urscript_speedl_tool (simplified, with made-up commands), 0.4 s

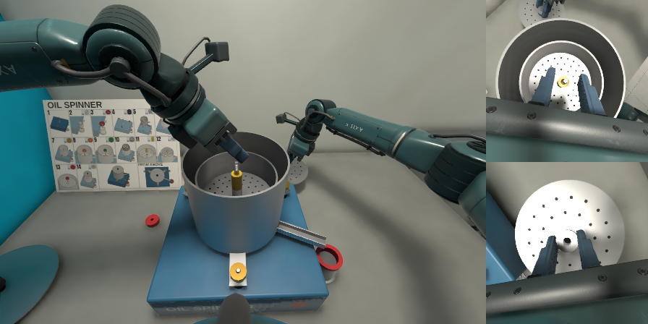R 137 411 513, -32 94 11, 32 0 95, 29. L -15 202 295, 50 81 31, 52 1 -85, 34. Base. Head -2 38. Camera 495, 0 62 79, 100 0 0

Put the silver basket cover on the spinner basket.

right: speedl(in_tool([0.077, 0.000, -0.214, 0.00, 0.00, 0.00]), a=5)
right: rq_move(209)
left: speedl(in_tool([-0.061, -0.112, -0.127, 0.00, -0.10, 0.00]), a=5)
left: rq_move(130)
set_base([0.000, 0.000, 0.000])
set_head([0.00, 0.00])
